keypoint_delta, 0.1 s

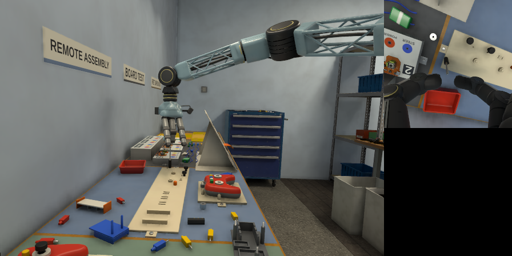R -89 187 1062, 2 100 -5, 26 -5 -96, 20, tips 0 -23 157, 30 124 157, 0 20 160, -30 125 157. Camera 1103, 0 11 99, 100 -3 0

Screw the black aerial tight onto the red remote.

R500506500501500496498501505t500500500i500500500m500500500r500500500
